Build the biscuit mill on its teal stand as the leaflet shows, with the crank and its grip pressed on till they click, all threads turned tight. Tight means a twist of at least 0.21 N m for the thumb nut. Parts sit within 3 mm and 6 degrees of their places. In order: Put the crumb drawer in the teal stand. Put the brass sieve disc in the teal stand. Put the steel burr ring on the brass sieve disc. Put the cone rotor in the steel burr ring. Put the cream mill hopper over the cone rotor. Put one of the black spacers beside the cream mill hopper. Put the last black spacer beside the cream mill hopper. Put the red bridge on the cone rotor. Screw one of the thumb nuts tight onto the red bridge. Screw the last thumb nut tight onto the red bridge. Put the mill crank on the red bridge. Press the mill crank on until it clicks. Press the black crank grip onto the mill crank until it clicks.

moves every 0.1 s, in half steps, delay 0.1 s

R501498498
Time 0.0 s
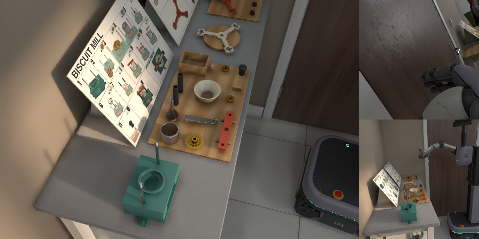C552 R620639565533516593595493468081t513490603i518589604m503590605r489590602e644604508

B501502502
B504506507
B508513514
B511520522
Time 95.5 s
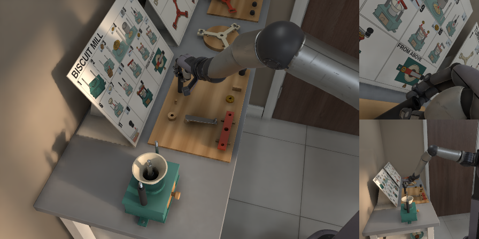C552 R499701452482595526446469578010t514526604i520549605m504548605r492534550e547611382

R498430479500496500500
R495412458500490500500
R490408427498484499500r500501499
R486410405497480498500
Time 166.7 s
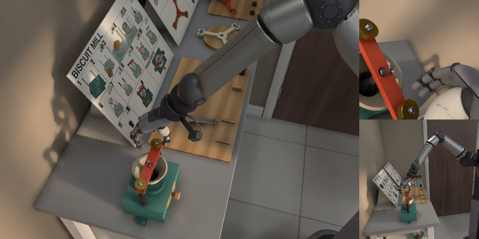C552 R483681374499600500400499493041t512514604i520568605m505568605r491534555e561586381

R510498500t501499500
Rt500496501
Rt500495501
hold
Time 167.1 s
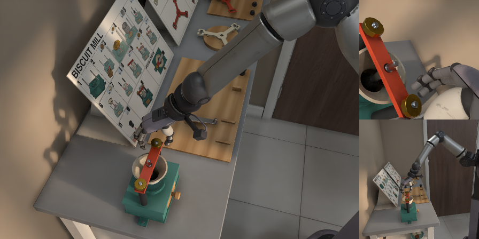C552 R484681374499600500400499492044t512512605i520568605m505568605r491534555e562586381

hold
R501498498500502500500t500505500i500495500m500496500
R499498497500504500500m500495500
R499498497500506500500i500495500
R499498497500506500500t500505500i500494500m500495500
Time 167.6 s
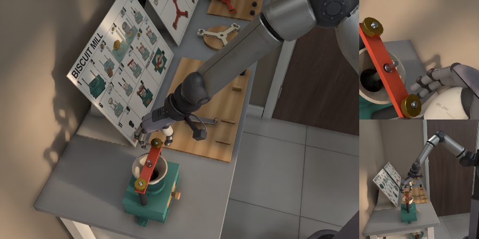C552 R484680374499600500400499494035t512516605i520563606m505563605r491534555e561586380

R501498498500506500500t500505500i500494500m500495500
R503498499500506500500i500494500
R503498499500506500500t500505500i500494500m500496500
R503498499500510500500t500503500i500494500m500496501
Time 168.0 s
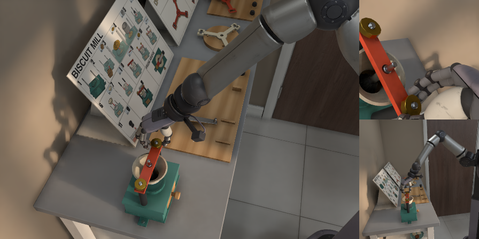C552 R484680374499600500400499497025t513520605i520556606m505558605r491534555e561585378

R501498498500526500500t500500499i500494500m500496501
R501498498500546500500i499499499m500495500
R501500498500562500500t500503499i499497499m500499499
R502498497502570501500t502518496i498491497m500493497r500500499
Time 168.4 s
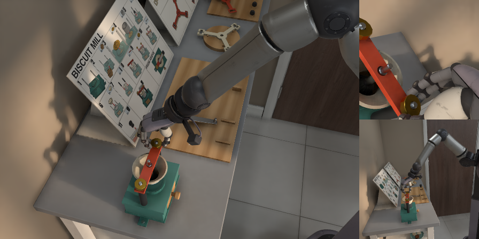C552 R483680374500600499401500516023t512519604i520554605m506555606r491534555e559583366

R504498498502572501500t503531489i498484494m499486493r500500497
R504498498502574501500t505538482i497480492m499481490
R503498499500574500500
R504498501500570500500m498479490r500500498
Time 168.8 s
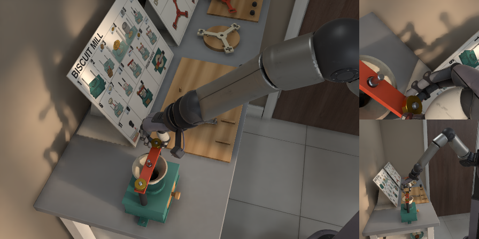C552 R483681373500600500415500552016t508524604i523549604m509556605r491534553e557587345

R503498499500552500500t510536482r500500498e495528441
Rt513536482i494486493m494478489r500500498
hold
Rt517536482r500501498
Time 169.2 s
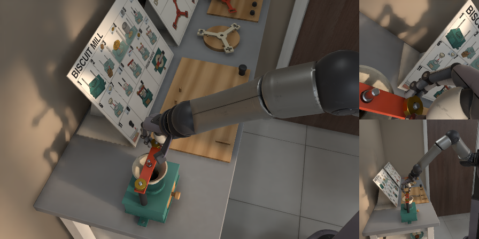C552 R483681373499600500428500570015t504524603i522548604m511556605r491534551e556590338

R506496502500502500500
Rt519536481i495486494m494477488r500501498
R506496502500504500500
R506498502500514500500t519537480i495485493r500501498
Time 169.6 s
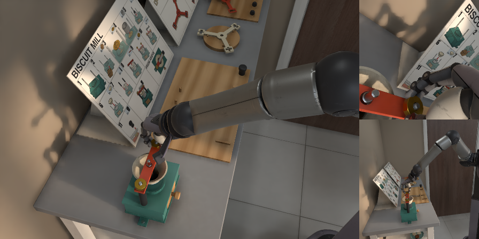C552 R483681373499600500429500571016t507524604i523549605m504555605r491535549e556590337

R504498501500526500500i494483492m500480490
R503498499500526500500t516536480i493481491m502482491
hold
hold
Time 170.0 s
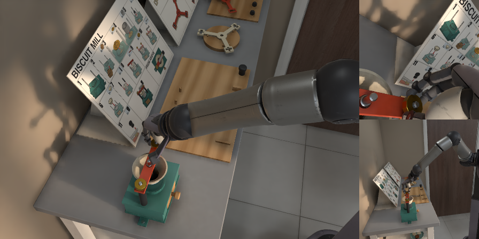C552 R483681373499600500437499578016t509524604i521552605m502554605r491536547e556592335

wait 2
Rt513528488i496484493m502485493
Rt505510497i499494498m501495498
Rt500499500i500501500m500501500
Rt500498500i500502500m500502500
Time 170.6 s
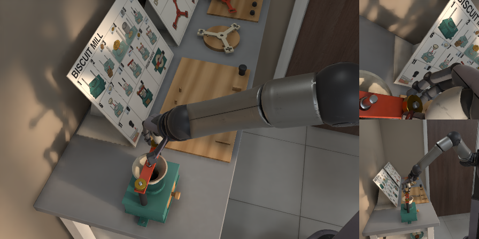C552 R483680373499600500438499578018t509524604i521552606m501555605r491536547e556592334

Rt500497500i499503500m500503500
Rt501496500i499504500m499504500
Rt502489500i500512499m501512500r500499504
Rt503491500i499513499m502508500r500498505
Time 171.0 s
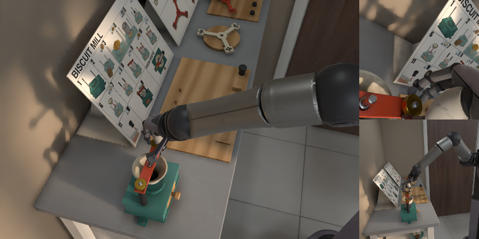C552 R484681374499600500439500579026t509520604i521557606m501559605r491536547e556592334

Ri499509500m503505500r500498506
Rt502498501i499502500m503500500r500499504
Rt501500501r500500503
Rr500500502
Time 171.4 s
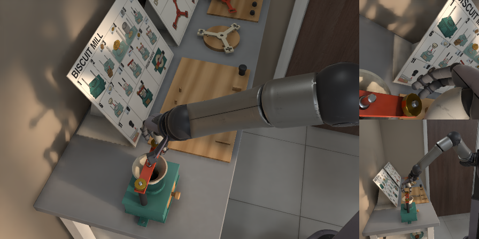C552 R484681373499600500439500579042t512512604i520567605m504566605r491534553e556592334

Ri500499500
hold
hold
Rr500500501
hold
R502498501
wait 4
R503478499
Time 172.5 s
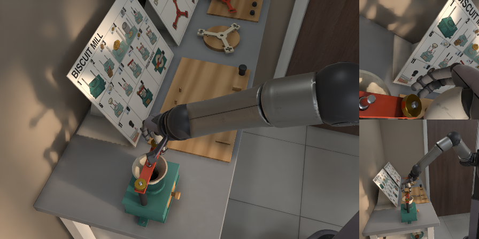C552 R483681374499600500439500579041t512513605i520566605m505566605r491534556e556592334

R507460505
R518452523501510506500
R534462546501520513500
R550490569502532518500
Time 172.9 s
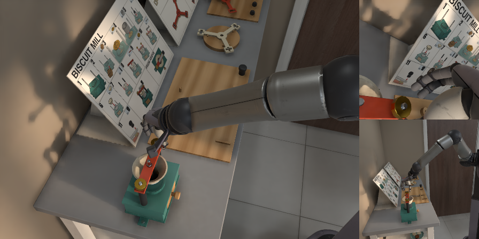C552 R485675376497600500442498581041t512513605i520566605m505566605r491534556e559589334

R557520583502538521500
R558544592502542521500
R556560598504544519500
R554568598505544518500
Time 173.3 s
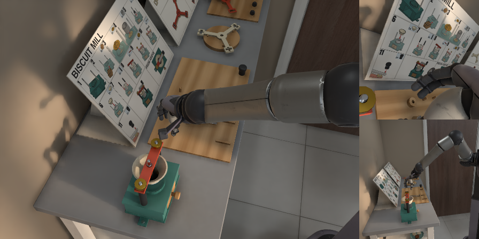C552 R493680390487599503460492591041t512513605i520566605m505566605r491534556e557593332

R551576599505544518500
R548580599504546515500
R544582598505546513500
R540580593505544511500
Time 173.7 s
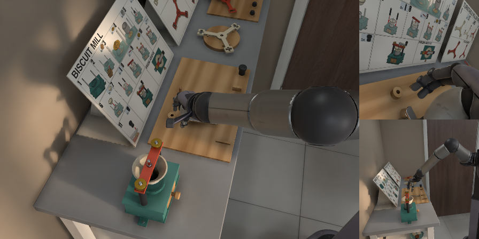C552 R500692405480598509484488598041t512513605i520566605m505566605r491534556e549605333

R537574584504540508500
R530562569503534507500
R524548553502526504500
R516530533
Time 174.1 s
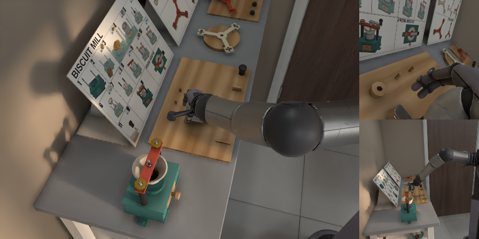C552 R504703417479597514504486599041t512513605i520566605m505566605r491534556e543617337

R510514517502508501500
hold
R503500499500502500500
hold
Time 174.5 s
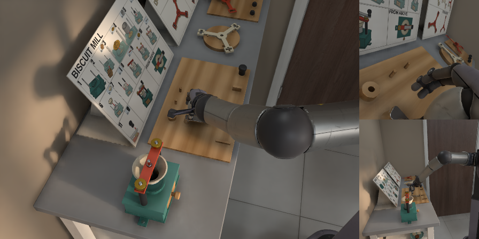C552 R505705420479597515507486599041t512513605i520566605m505566605r491534556e543620338

hold
hold
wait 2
R501516498t500505500i500495500m500495500
R501534498
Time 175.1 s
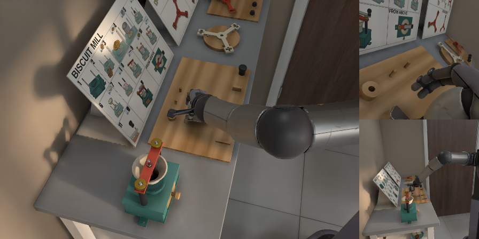C552 R505705419479597515508486599039t512513605i520565605m505565605r491534556e543620338

R501548498t500505500i500495500m500495500
R503548499t500505500i500495500m500495500
R504536498t500505500i500495500m500495500
Rt500505500i500495500m500495500
